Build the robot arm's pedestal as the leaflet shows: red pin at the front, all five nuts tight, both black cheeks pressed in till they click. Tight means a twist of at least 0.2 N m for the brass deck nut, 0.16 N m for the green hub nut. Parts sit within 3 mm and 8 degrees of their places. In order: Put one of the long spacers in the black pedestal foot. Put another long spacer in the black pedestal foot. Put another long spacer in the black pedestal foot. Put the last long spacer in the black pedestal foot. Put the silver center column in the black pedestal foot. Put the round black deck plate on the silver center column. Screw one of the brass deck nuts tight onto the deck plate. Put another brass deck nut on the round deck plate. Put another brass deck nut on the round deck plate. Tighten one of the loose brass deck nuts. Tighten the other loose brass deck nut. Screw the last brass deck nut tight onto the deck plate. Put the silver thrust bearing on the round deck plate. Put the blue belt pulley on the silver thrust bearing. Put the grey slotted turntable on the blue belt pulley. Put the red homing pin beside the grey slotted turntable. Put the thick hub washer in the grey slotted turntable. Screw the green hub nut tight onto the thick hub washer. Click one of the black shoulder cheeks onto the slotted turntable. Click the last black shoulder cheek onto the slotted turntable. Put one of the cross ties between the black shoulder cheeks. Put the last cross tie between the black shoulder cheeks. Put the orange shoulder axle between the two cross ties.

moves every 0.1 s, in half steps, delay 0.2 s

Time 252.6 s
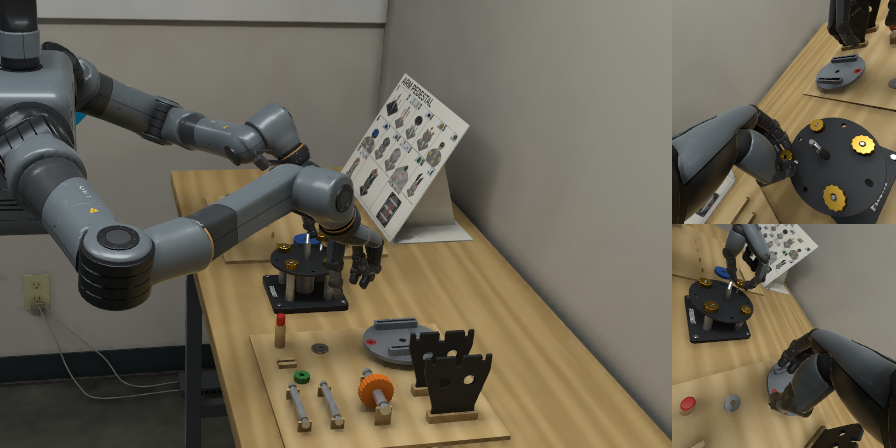C523 R516682624500600499560500580040t516518623i526575625m506575625r487540567e438641542 L505687687503600499402503520016t517470623i525439624m506437624r486457557e417660757

L497510497
L499510498i500502500
L500510500
L500508500
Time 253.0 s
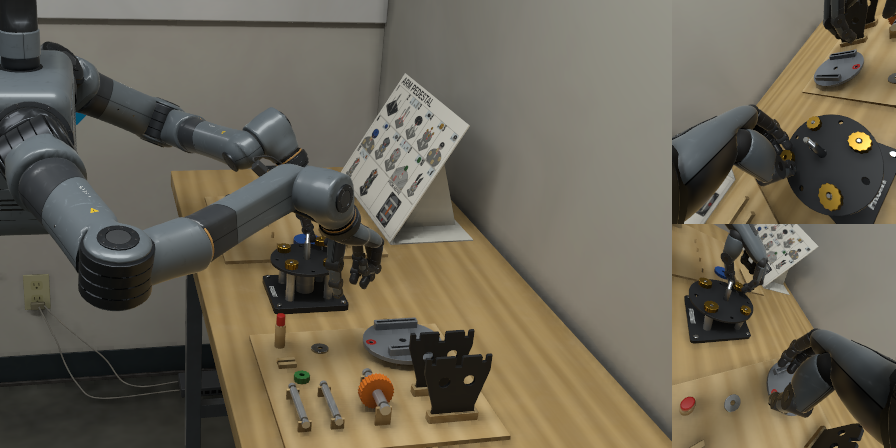C523 R516682624500600499560500580040t516518623i526575625m506575625r487540567e438641542 L504689687504600501402504520016t517470624i525438624m506437625r486457557e416660756

L500506500
hold
hold
Lt500492498m500507497
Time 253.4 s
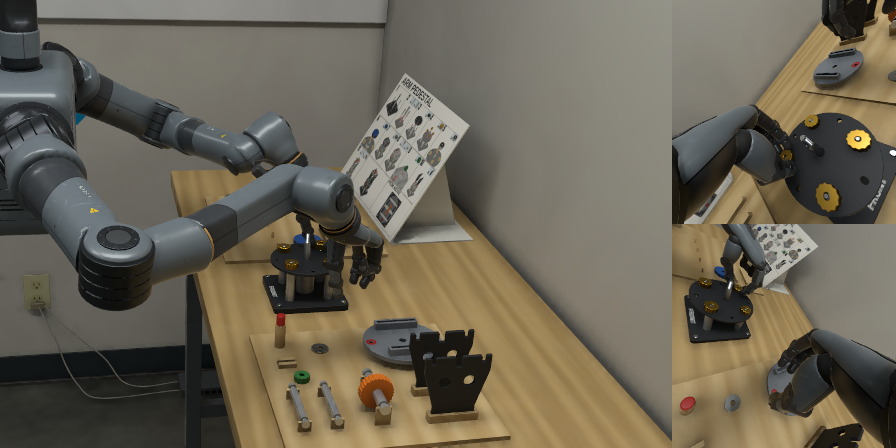C523 R516682624500600499560500580040t516518623i526575625m506575625r487540567e438641542 L504690687504600501402504520016t517470624i525438625m506437625r486457557e416661756

Lt500491497i500503499
Lt500493498i500502499m500506498
Lt500498500i500501500m500502500
L500500500t500501500i500499500m500499500
Lt500501500i500498500m500498500
L500500500501500502500t500502500i500498500m500498500
L505504503499500506500t500503500i500497500m500498500
L515506506498500507500t500506500i501494500m500495500r500501501
L524504514497500505500r500501505
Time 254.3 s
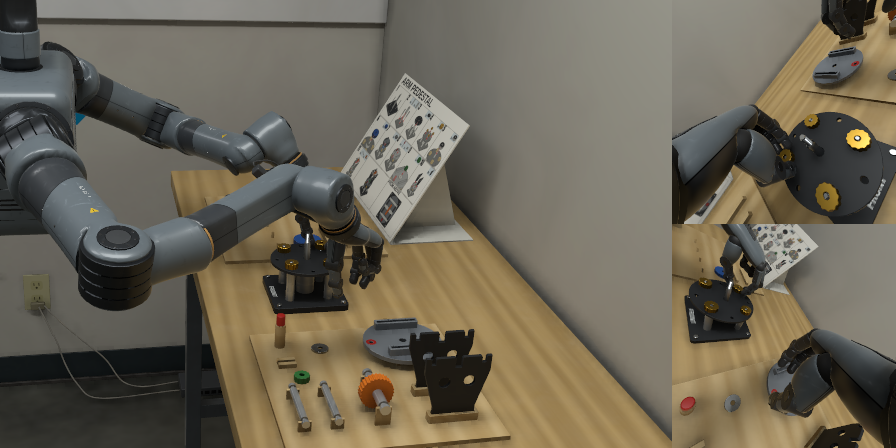C523 R516682624500600499560500580040t516518623i526575625m506575625r487540567e438641542 L504691687502600502402502520021t517473624i525436625m506434625r486457557e417661756

L529500520r500503507
L533500515t499498499i500498500r500502507
L537500501t499495499r500501505
L539500481t500492499r500500503
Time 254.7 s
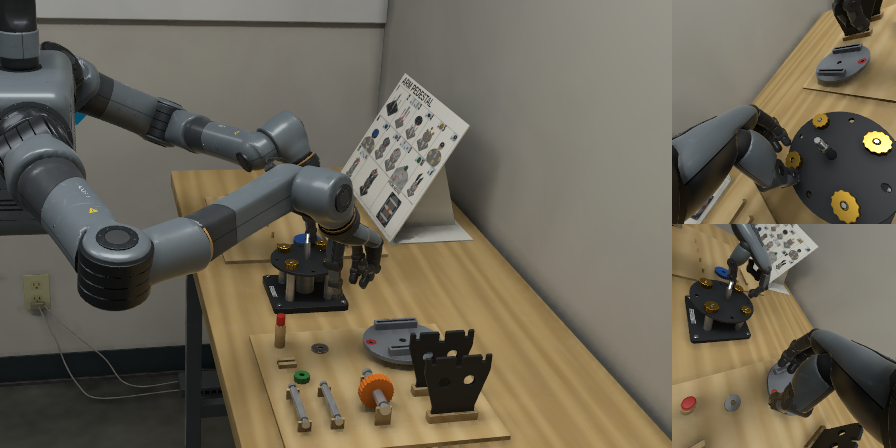C523 R516682624501600499560500580040t516518623i526575625m506575625r487540567e438641542 L510691690499600500402499520037t516483624i526431624m506430625r487460563e419659754

L532500464t502490499r500500502
L507498451t505490499
L475500451
L456498481t502500500
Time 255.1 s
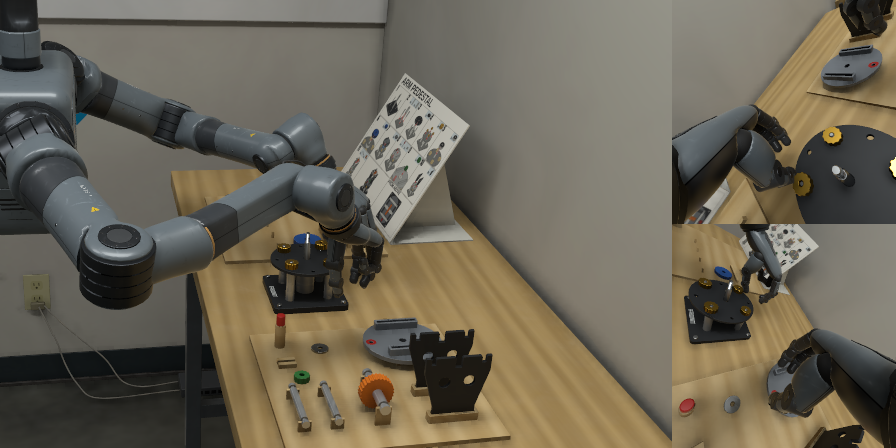C523 R516683624500600499560500580040t516518623i526575625m506575625r487540567e438641543 L515692684499600500402499520028t516475623i526430624m506430625r487460566e424659749

L453498512t500503501
L470500532e472498533
R501500504 L490500539500498500500
L507500538t498501500
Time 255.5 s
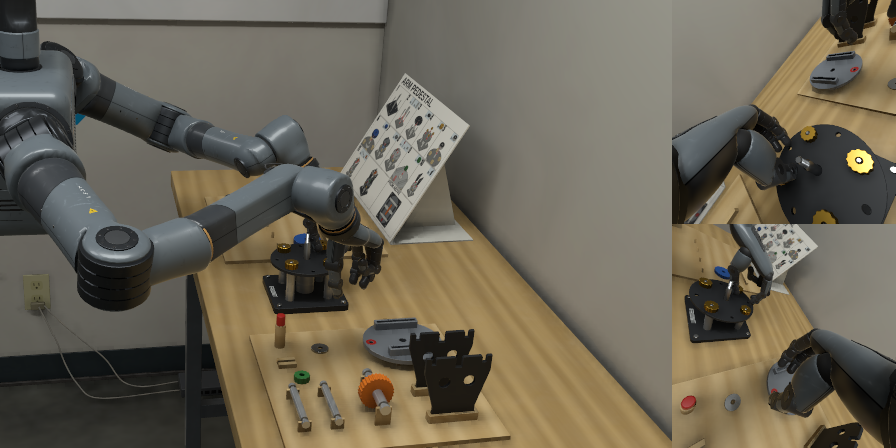C523 R516682624500600499560500580040t516518623i526575625m506575625r487540567e438641542 L507691684500600500402500520029t519476624i526430624m506430625r487460566e420661753

L521500532
L531500519t496496499
L537500504t497493499
L540500480t499492499
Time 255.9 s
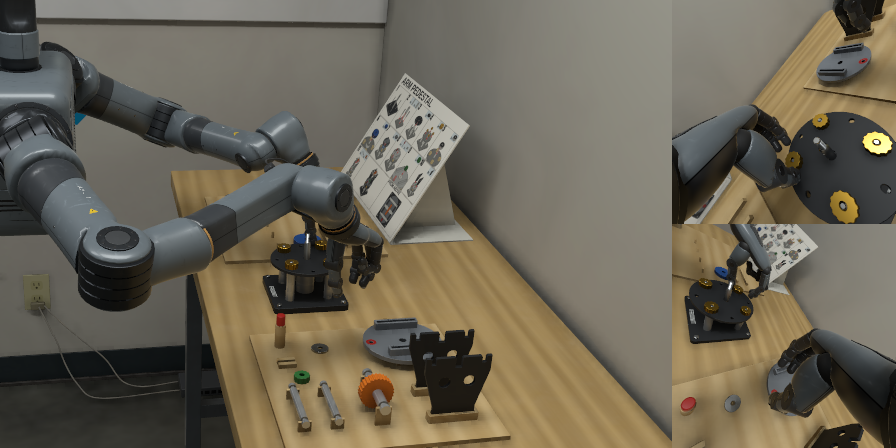C523 R516682624501600499560500580040t516518623i526575625m506575625r487540567e438641543 L510691690500600500402500519036t516482624i526430624m506430625r487460566e419659755

R501502494 L535500461500502500500t502492499
L507498451
L476498455t503499500
L458498483t502502500
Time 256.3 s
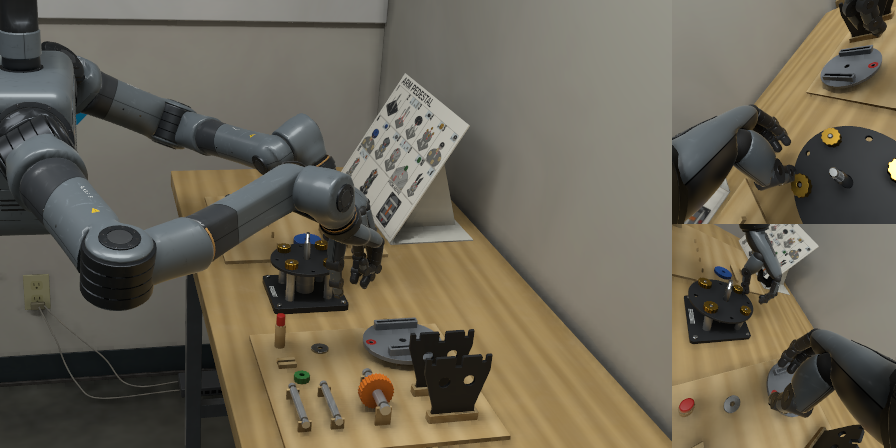C523 R516683624500600499560500580040t516518623i526575625m506575625r487540567e438641542 L515692684499600500402499520028t515474623i526430624m506430625r487460566e425659749

L454500514
R500498503 L470500532
L490500539
R501500502 L509500536t498501501
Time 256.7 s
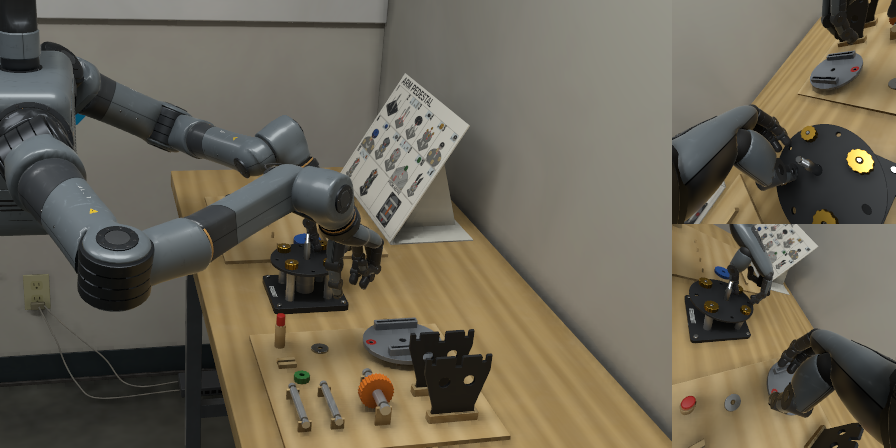C523 R516682624500600499560500580040t516518623i526575625m506575625r487540567e438641542 L507691684500600500402500520029t519476623i526430624m506430625r487460566e420661753

L521500532t496500500
L531502519t496496500e510486500
L537500504t497493499
L539500481t499491499
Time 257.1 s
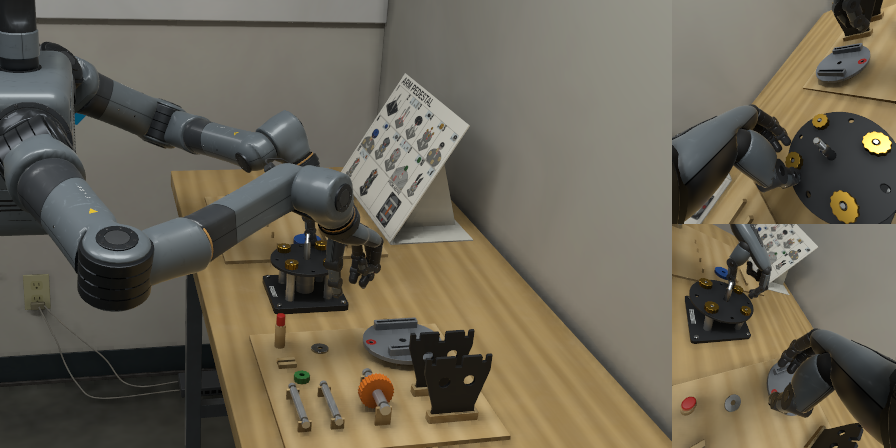C523 R516682624501600499560500580040t516518623i526575625m506575625r487540567e438641543 L510692690500600500402500520036t516483624i526430624m506430625r487460566e419659755

L535500461t501491499
R499500496 L508498450t504491499
L477498452t505496500
L458498480t502501500
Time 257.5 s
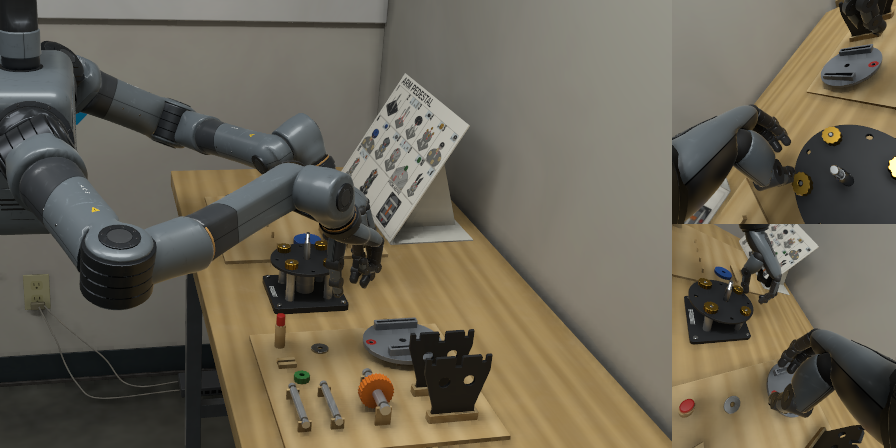C523 R516683624500600499560500580040t516518623i526575625m506575625r487540567e438641543 L515692684499600500402499520027t515474623i526430624m506430625r487460566e424659749

L456498513t501503500
L471500534t500504500
R503500503 L489502540
L507502538t497503501
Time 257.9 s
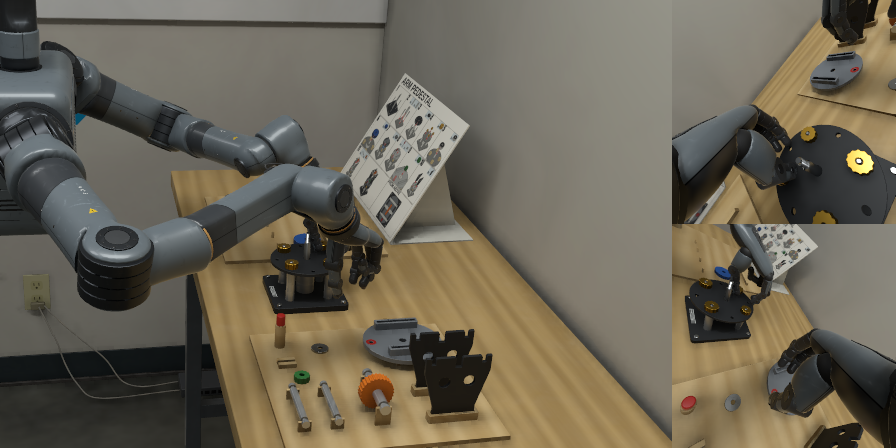C523 R516682624500600499560500580040t516518623i526575625m506575625r487540567e438641542 L507691684500600500402500520027t519474623i526430624m506430625r487460566e420661753

L521500535t496501500
L532500520t496497500
L538500503t497494499
L539500478t500494500
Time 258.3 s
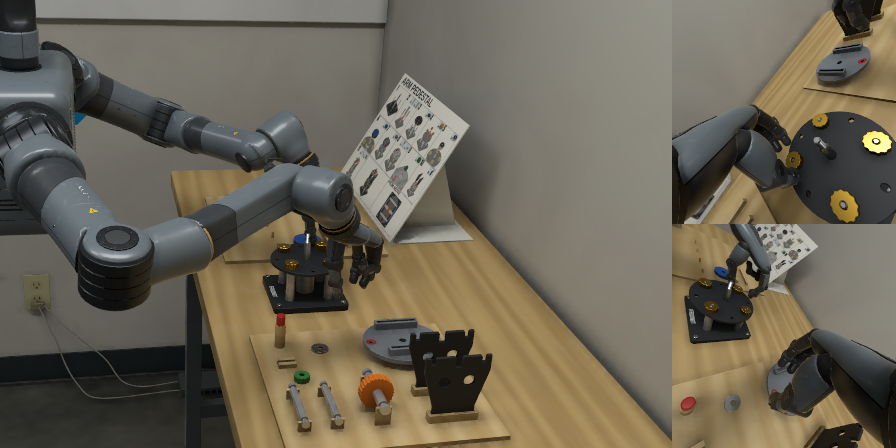C523 R516682624501600499560500580040t516518623i526575625m506575625r487540567e438641543 L510691690500600500402500519035t516481624i526430624m506430625r487460566e419660755

R499500496 L535500464t502494500
L521500472t503496500
Lt503498500
Lt502500500
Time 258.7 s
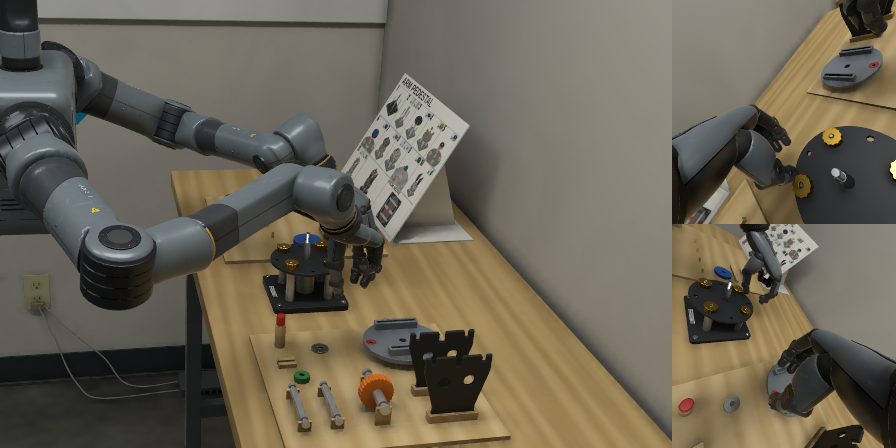C523 R516682624500600499560500580040t516518623i526575625m506575625r487540567e438641543 L517691685499600500402499520029t515475624i526430624m506430625r487460566e425659749

Lt501501500
Lt500502500
hold
L493498488
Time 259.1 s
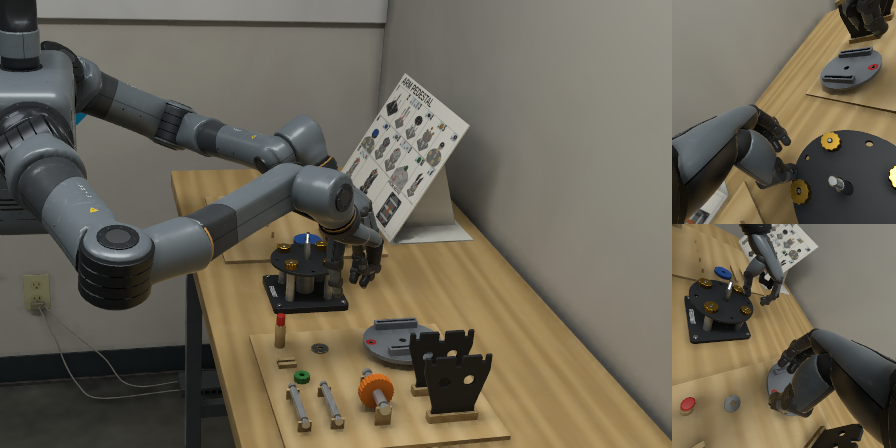C523 R516682624500600499560500580040t516518623i526575625m506575625r487540567e438641542 L517691685500600500402500520029t517475624i526430624m506430625r487460566e425659749

L478496469t500501500
L463496471e494504505
L455498495
L461500522
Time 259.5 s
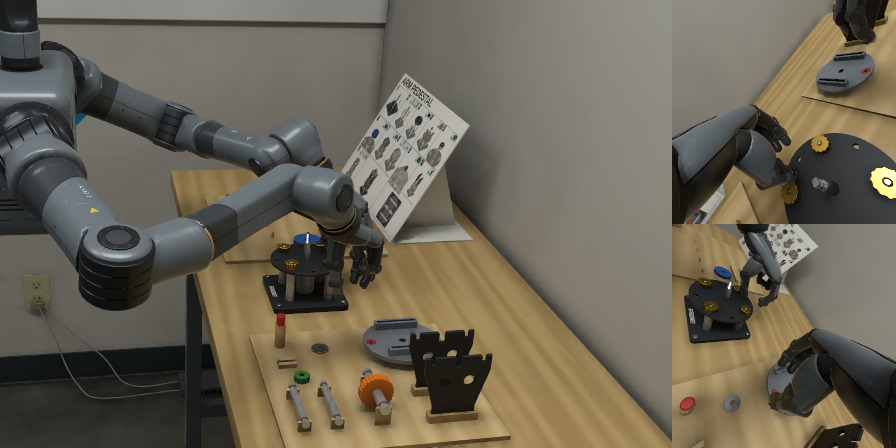C523 R516682624500600499560500580040t516518623i526575625m506575625r487540567e438641542 L512691681500600500402500520030t517477624i526430624m506430625r487460566e424660749

L478500536
R500500503 L499500540500498500500t499500500
L515502537
L527502527t497497499
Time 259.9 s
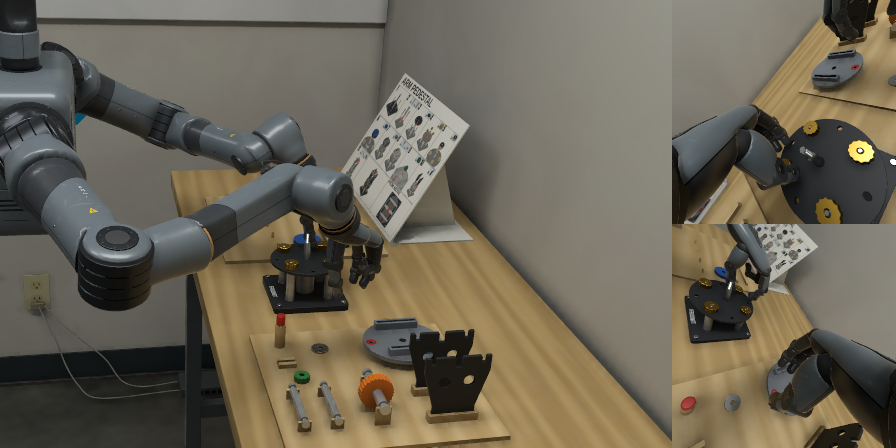C523 R516682624501600499560500580040t516518623i526575625m506575625r487540567e438641542 L507691686500600500402500519033t519479624i526430624m506430625r487460566e419660754

L536500512t497493499
R502502499 L541498490t498491499
L540498470t501490499
L520498455t503491499
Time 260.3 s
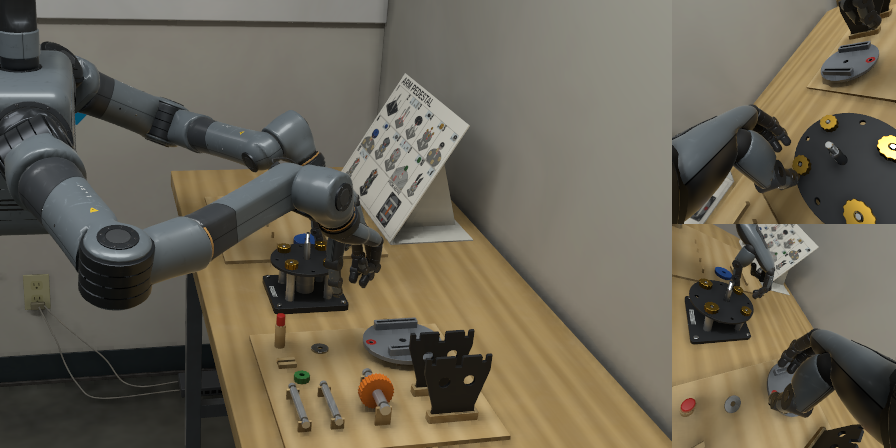C523 R516682624500600499560500580040t516518623i526575625m506575625r487540567e438641543 L513691690500600500402500519034t513481624i526430624m506430625r487460566e421659753

L490500449t503497500
L466498468t502502500
L454498501
L461500524
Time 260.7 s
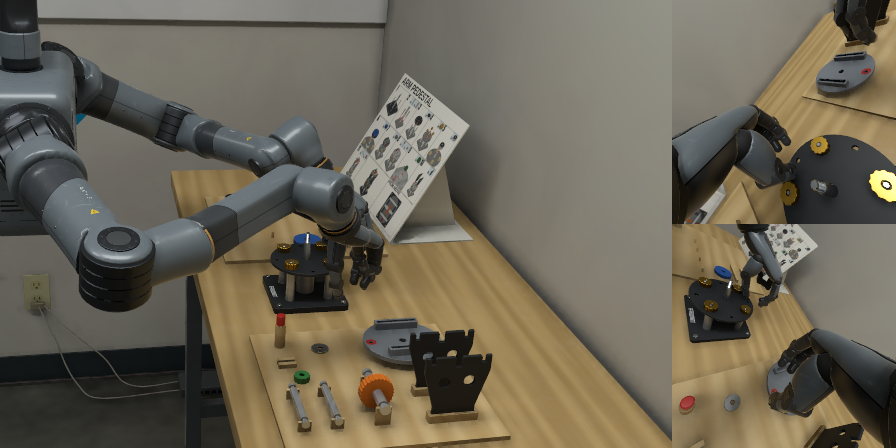C523 R516683623500600499560500580040t516518623i526575625m506575625r487540567e438641542 L512691680500600500402500519027t516473623i526430624m506430625r487460566e424660748

R500500503 L479500538e474494531
R501500502 L499500537t499502500
L515500537t496502500
L527502527t495498500
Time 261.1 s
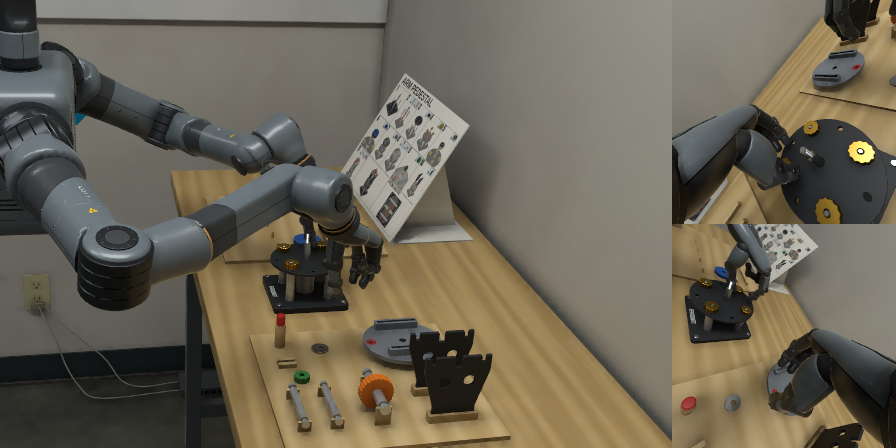C523 R516682623500600499560500580040t516518623i526575625m506575625r487540567e438641542 L507691686500600500402500519032t520479624i526430624m506430625r487460566e419660754

L535502515t495494500
L541502493t498491500
R502502496 L540500470t501491499
L520500455t502494499
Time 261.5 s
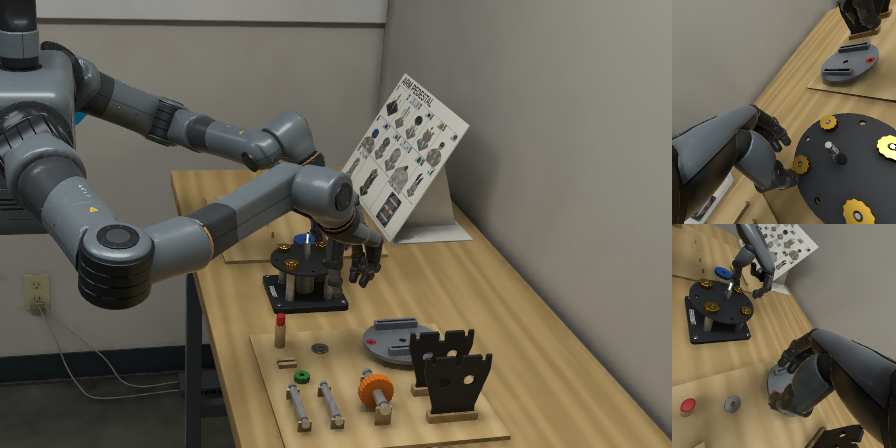C523 R516682624500600499560500580040t516518623i526575625m506575625r487540567e438641543 L513691690500600500402500519033t513479624i526430624m506430625r487460566e421659753

L490498449t503498500
L466496468t502501500
L454498501t501503500
L462500526
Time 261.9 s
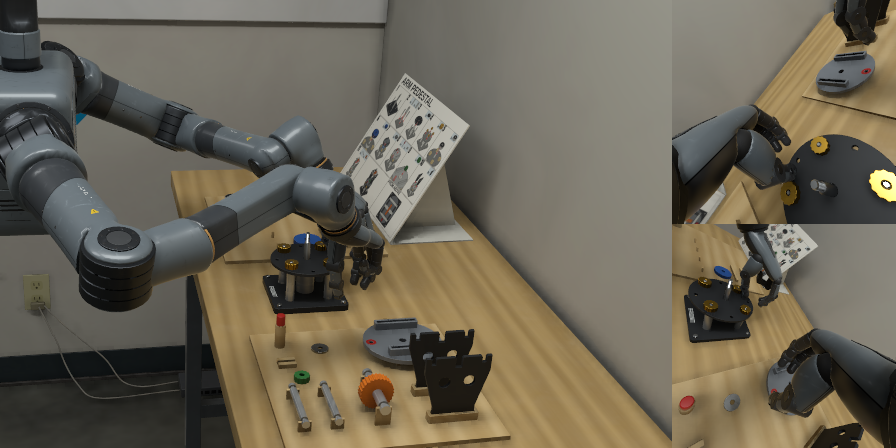C523 R516683623500600499560500580040t516518623i526575625m506575625r487540567e438641542 L512691680500600500402500519028t516474623i526430624m506430625r487460566e424660749

L479500535
R500500503 L499502537
L515502537
L527502530t496498500
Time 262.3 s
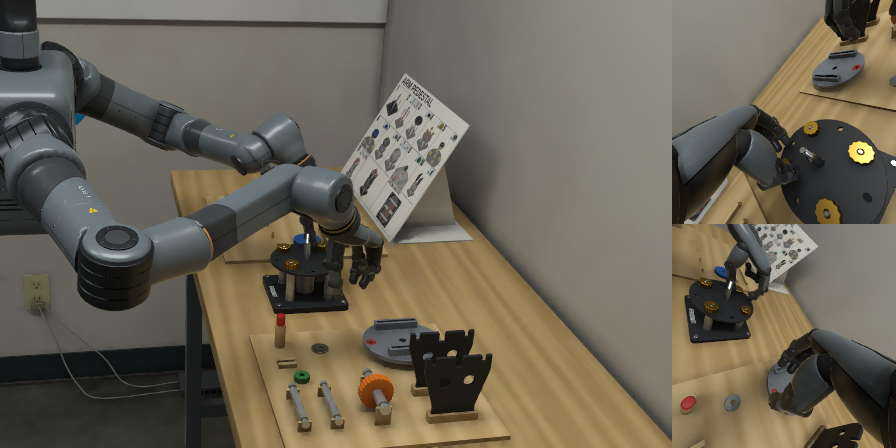C523 R516682623500600499560500580040t516518623i526575625m506575625r487540567e438641542 L507691686500600500402500519032t520479624i526430624m506430625r487460566e419661754

L535502515t496494500
L541502493t498492500
R502500496 L542500469t501491499e534490472
R501500494 L522498454t503493499
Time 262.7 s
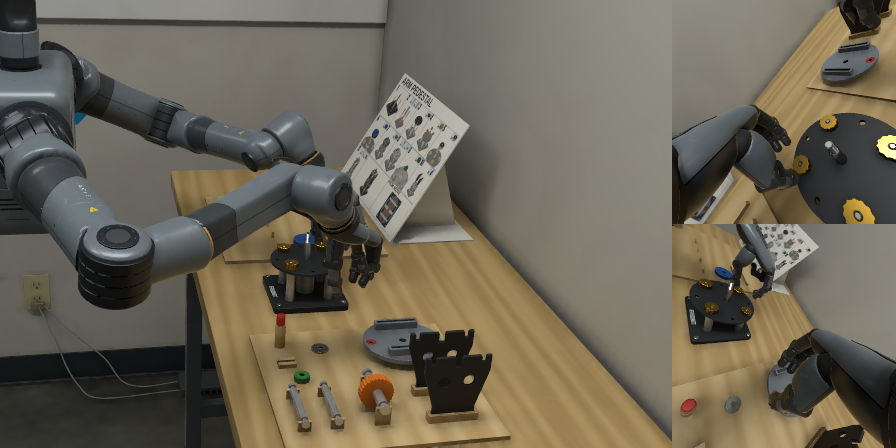C523 R516682625500600499560500580040t516518623i526575625m506575625r487540567e438641543 L513691690500600500402500519033t513480624i526430624m506430625r487460566e421659753

L488498450t503497500
L465498469t502501500
L454498501t501503500
L462498523
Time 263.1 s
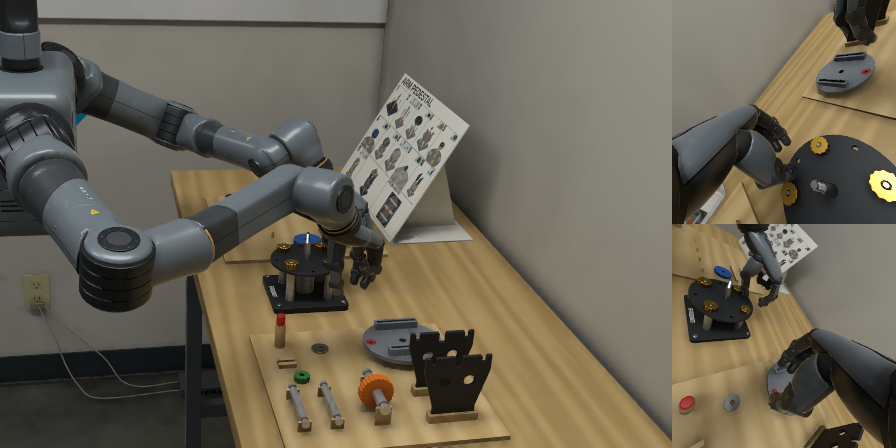C523 R516682623500600499560500580040t516518623i526575625m506575625r487540567e438641542 L512691681500600500402500519028t516474623i526430624m506430625r487460566e424660749

L479500535
R501500502 L499502537
L515502537
L527502530t496498500
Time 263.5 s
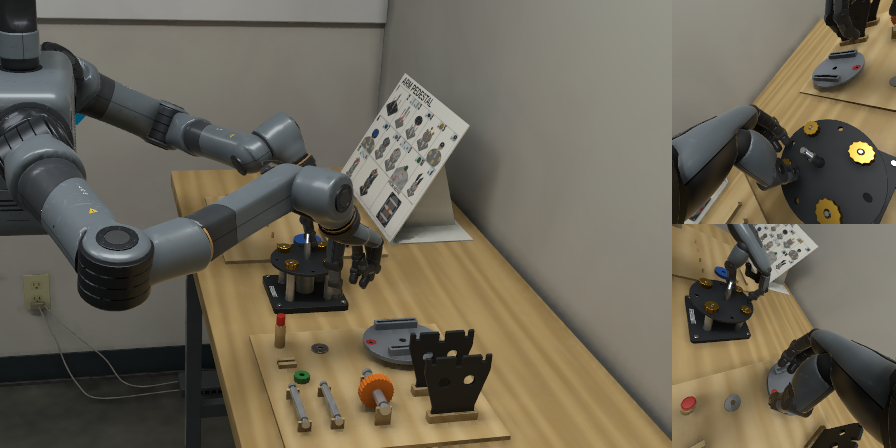C523 R516682623500600499560500580040t516518623i526575625m506575625r487540567e438641542 L507691686500600500402500519032t520479623i526430624m506430625r487460566e419660754

L535504515t496494500
L541502493t497492500
R502502496 L542502469t500491499
L531500465t503492499
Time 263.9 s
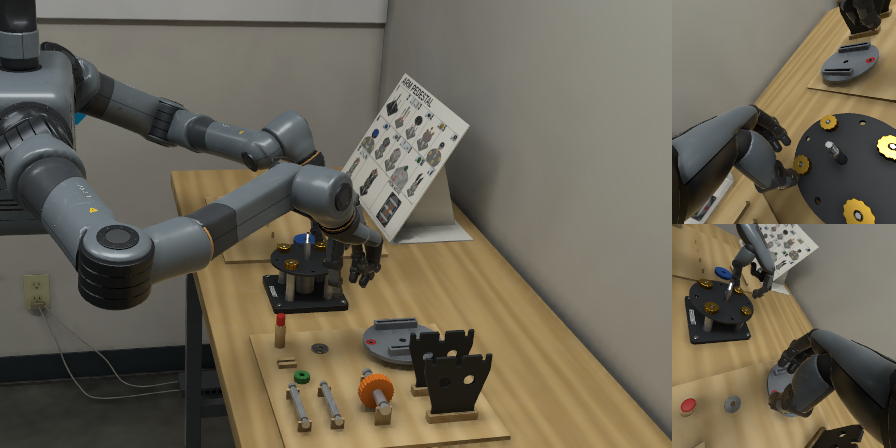C523 R516682624500600499560500580040t516518623i526575625m506575625r487540567e438641543 L513691690500600500402500519034t513480624i526430624m506430625r487460566e421659753

L512498480t503497500
Lt502501500
R498498504 L500500503t501503500
hold
